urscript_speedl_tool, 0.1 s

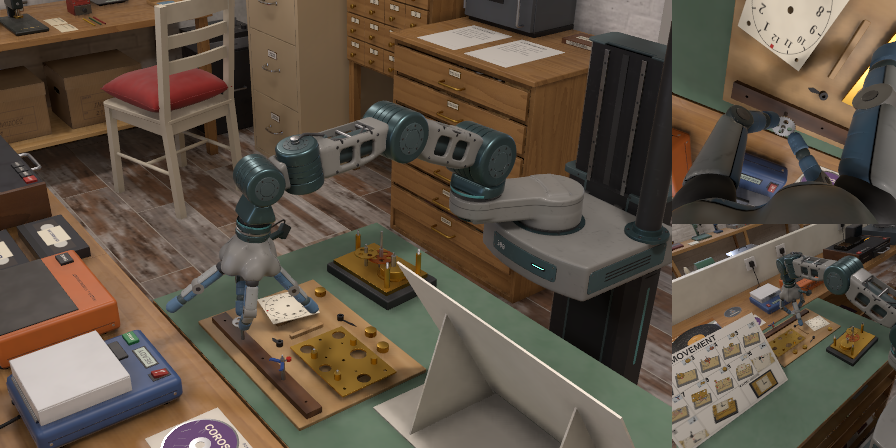R -172 832 1224, -16 99 -3, 22 0 -98, 23, tips 0 -21 158, 124 0 138, 0 21 158, -125 0 138. Base. Camera 1725, 0 47 88, 100 1 0

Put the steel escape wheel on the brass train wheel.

speedl(in_tool([0.000, 0.000, 0.000, 0.00, 0.00, 0.00]), a=5)
rq_move(223)
set_thumb([0.000, 0.027, 0.007])
set_index([0.000, 0.000, 0.000])
set_middle([0.000, -0.037, 0.002])
set_ring([0.000, 0.000, 0.000])
set_base([0.000, 0.000, 0.00])
